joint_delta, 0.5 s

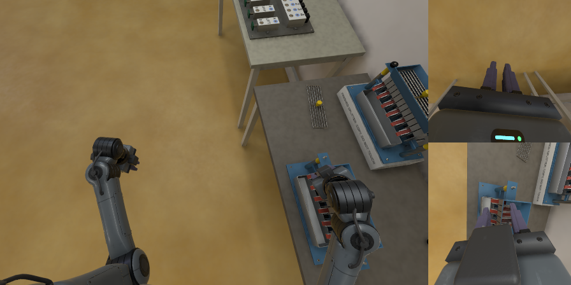R joints -14 4 11 135 -26 -92 -22, 404 -318 242, 47 -19 -86, 52 -73 45, 44. L joints -4 -8 31 107 -28 -101 -95, 360 370 83, 0 0 -100, 100 0 0, 17. Torso joints 559. Base. Camera 215 9 866, 36 6 -93, 16 -99 0

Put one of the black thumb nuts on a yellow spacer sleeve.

R575362743479612481339500 L500501500500500500500500 B500500500
